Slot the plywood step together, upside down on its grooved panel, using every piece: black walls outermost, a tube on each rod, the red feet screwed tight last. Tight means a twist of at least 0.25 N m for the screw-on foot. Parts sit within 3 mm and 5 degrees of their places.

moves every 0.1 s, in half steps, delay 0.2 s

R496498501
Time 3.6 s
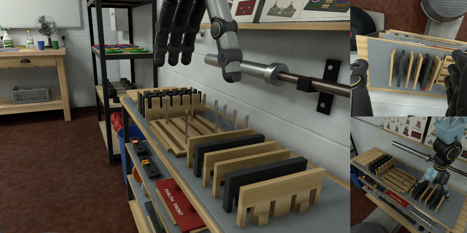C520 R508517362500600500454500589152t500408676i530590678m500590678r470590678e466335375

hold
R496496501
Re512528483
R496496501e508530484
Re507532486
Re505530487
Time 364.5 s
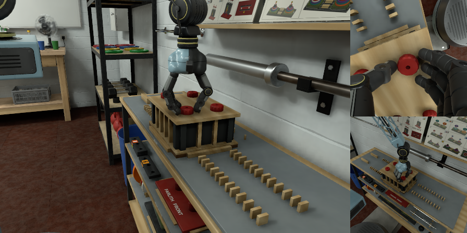C520 R509561441500600501400500504048t500465676i530528677m500536679r470527677e442397479

R497498501500420500500t500499500r500504500
R498496499501400498500i500504500
R497496501501396498500i500502500m500501500
R497496501499396497500r500501500
R497496503498394499500
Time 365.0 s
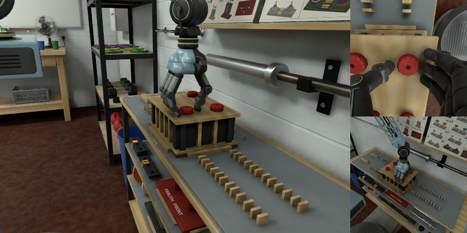C520 R509561441500600501409500459053t500461676i530536678m500537678r470536678e445394472

R497496503500392500500
R497496501500388500500
R498496499500386500500
R497498501500384500500
R497498503500382500500
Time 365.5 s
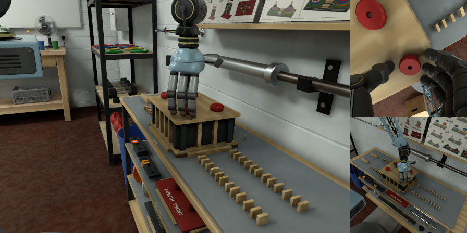C520 R509561441499600500482500402054t500461676i530537678m500537678r470537678e448389459

R497496501500380500500
R497496501500380500500
R497496501500380500500
R496498501500382500500
R497498501500382500500
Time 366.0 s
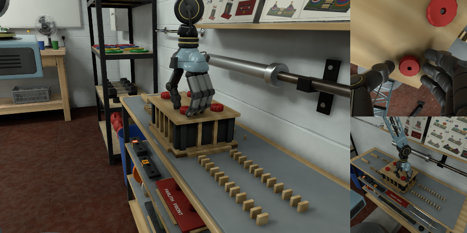C520 R509561441499600499570500429054t500461676i530537678m500537678r470537678e451386446

R497498501500380500500
R497498501500380500500
R496498501500380500500
R497498501500382500500
R497498501500382500500
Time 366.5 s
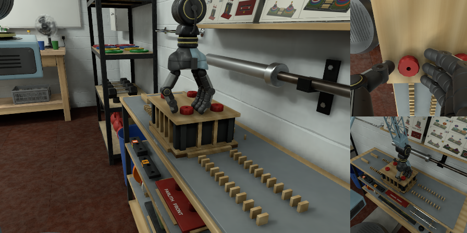C520 R509561441500600499593500538054t500461676i530537678m500537678r470537678e454385433

R497498501500380500500
R497498501500380500500
R497498501500380500500
R497498501500382500500
R497498501500384500500
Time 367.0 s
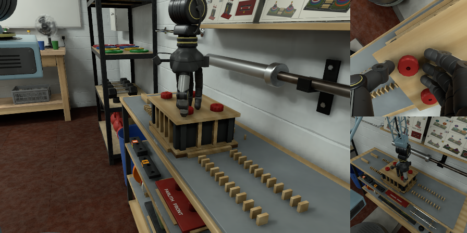C520 R509561441501600500511500599054t500461676i530537678m500537678r470537678e457385419

R497498501500386500500
R497500501500388500500
R497500501500390500500
R497500501500392500500
R496500501500396500500
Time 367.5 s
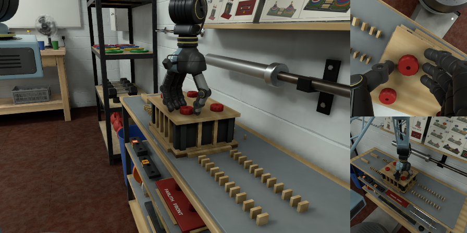C520 R509561441500600501420500560054t500461676i530537678m500537678r470537678e461389404

R497498503500398500500t500503500i500497500m500497500r500497500e535556411
R497498503500398500500t500507500i500493500m500493500r500493500
R497498501500408500500t500510500i500490500m500490500r500490500
R496500501500444500500t500503500i500499500m500499500r500499500
Rt500510498i500495499m500495499r500495499
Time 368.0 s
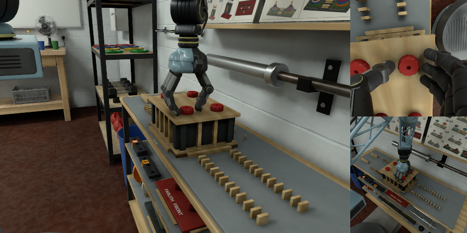C520 R509560441500600501402500479051t500462676i530536678m500536678r470536678e464395388

Rt500516495i500493498m500492498r500493498
Rt500521493i500490497m500489497r500490497
hold
Rt500520494i500494499m500486497r500494499
R493498502500508500500i500496500m500485497r500496500
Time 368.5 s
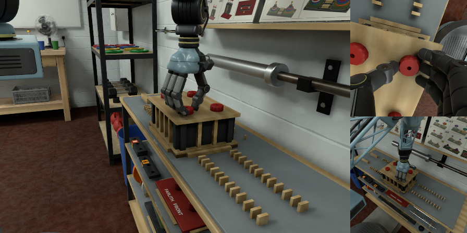C520 R509561441499600501415500448037t500470675i530524676m500531678r470524676e465397384

R491498501501542498500t500518494
R491498501501578498500t500516495i500499500m500485497r500499500
R492498499500600500500t500512496i500502501m500488498r500502501
R492498499500606500500t500510497i500503501m500490498r500504501
R491498501500608500500t500507498i500505502m500492499r500505502
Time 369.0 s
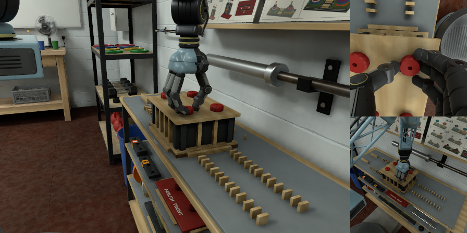C520 R509561441500600501404500472037t500472675i530518675m500532678r470518675e464395389

R492498504498608499500t500506498i500504501r500504501
R492498504498610499500i500503501
R494498504498614499500m500492498
R494498504500616500500t500509498m500492498
R494498504500618500500t500511497i500499500m500491498r500499500
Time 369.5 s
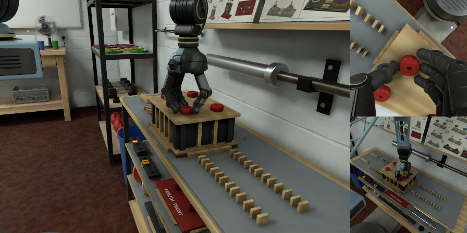C520 R509561441500600501421500561038t500470676i530523677m500531678r470523677e461389403

R494498504500620500500t500512497i500498499
R496498505498622499500t500513497m500490498r500497500
R496498505498622499500t500512497
R496498505498622499500t500511497r500499500
R496498505498622499500t500509497m500491498r500501500
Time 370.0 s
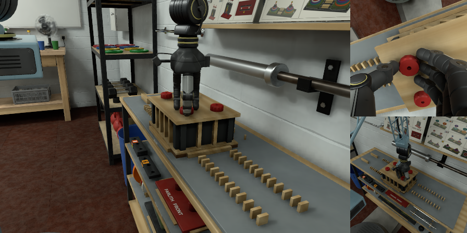C520 R509561440500600500512500599037t500470676i530522677m500531678r470523677e457386418

R498498506498622499500t500508498i500501501m500492498r500502500
R498498506500622500500t500506498i500502501m500493498r500502500
R498498506501622498500
R499498504498622499500t500505498r500502500
R499498504498620499500t500506498m500492498r500501500
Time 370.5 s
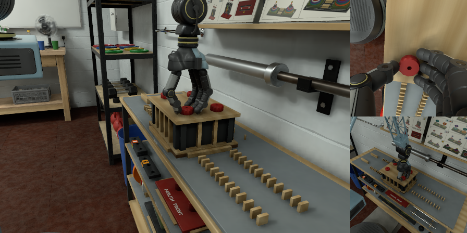C520 R509561441499600499593501537038t500470676i530523677m500531678r470523677e454385432

R499498504498620499500t500508498i500499500m500491498r500499500
R497498503500620500500t500511497i500498499m500490498
R497498503500620500500t500512497m500489498r500497499
R497498503500618500500t500511497
R497498501500618500500t500509498m500489498r500499500
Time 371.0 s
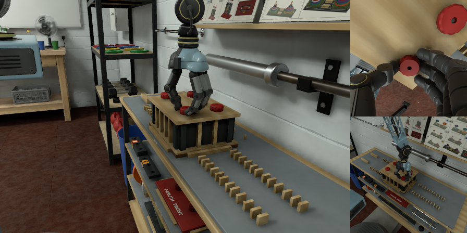C520 R509561441499600500577501436037t500471676i530523677m500531678r470523677e451386445

R496498501499616502500t500507498m500490498
R496498501499614502500t500506499i500501501m500491499r500502501
R495498502498614499500t500505499i500502501
R495498502498614499500t500504499m500493499r500502501
R495498502500612500500t500503499i500502500m500494498r500502500
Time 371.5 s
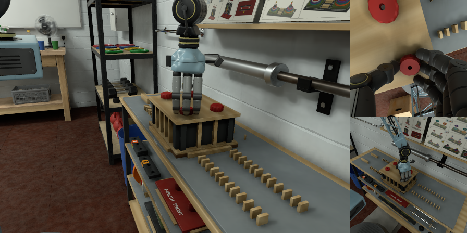C520 R509561441499600501483501401037t500471676i530522677m500531679r470522677e448389458

R497498501500608500500t500502499i500502500r500503500
R496498501499604502500i500502501m500495499
R496498501499602502500t500504499m500495499r500501500
R497498501500588500500t500503499i500499500m500497499
R496498501498558499500t500501500i500499499m500501500r500499500
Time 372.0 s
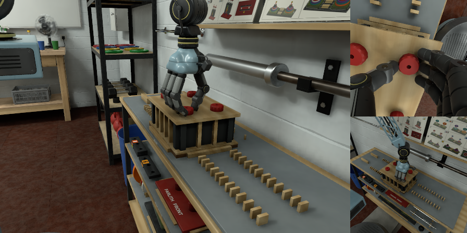C520 R509561441500600501409500459037t500469676i530525677m500529678r470525677e444394472

R496498501498530499500t500501500
Rt500499500i500501500m500502500r500501500
Ri500502500m500502500
Rt500499500i500503500m500502500r500502500
Rt500496500i500505500m500504500r500504500
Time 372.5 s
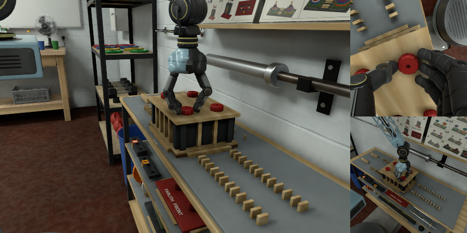C520 R509561441501600501400501505039t500468676i530525677m500530678r470525677e442397479

Rt500493500i500509501m500506500r500509501
Rt500493500m500504500
R497498501500492500500t500500499i500503501m500499500r500503501
R497498501500456500500t500499500i500504500m500501500r500504500
R497498501500420500500i500504500m500502500
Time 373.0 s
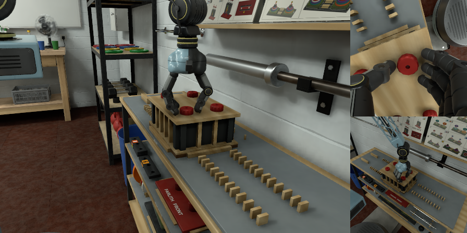C520 R509561441500600501400500504051t500462676i530533678m500536678r470533678e442397479

R497496501500400500500r500504500
R497496501500398500500t500499500r500502500
R497496501501396498500
R497496501501392498500
R497496501500390500500
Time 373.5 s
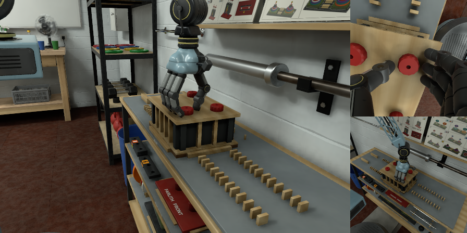C520 R509561441499600501418500443053t500461676i530537678m500537678r470537678e445393470

R499496504500388500500
R497498503500388500500
R497498501501384498500
R497496501500382500500
R497496501500380500500
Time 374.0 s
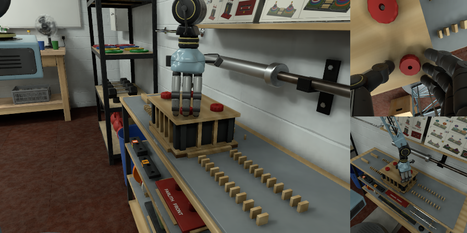C520 R509561441499600500502500400054t500460676i530538678m500538678r470537678e448388456

R497496501500380500500
R497498501500380500500
R496498501500382500500
R496498501500382500500
R497496501500380500500
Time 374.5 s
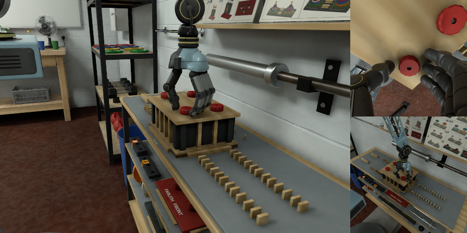C520 R509561441499600499589500454054t500460676i530538678m500538678r470537678e451386443

R497496501500380500500
R497498501500380500500
R497498501500382500500
R497498501500382500500
R497498501500380500500
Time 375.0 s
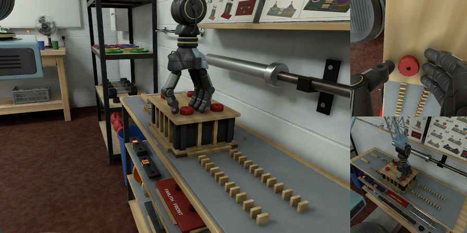C520 R509561441500600499583500556054t500460676i530538678m500538678r470537678e454385431

R497498501500380500500
R497498501500380500500
R497500501500382500500
R497500501500384500500
R497498501500386500500
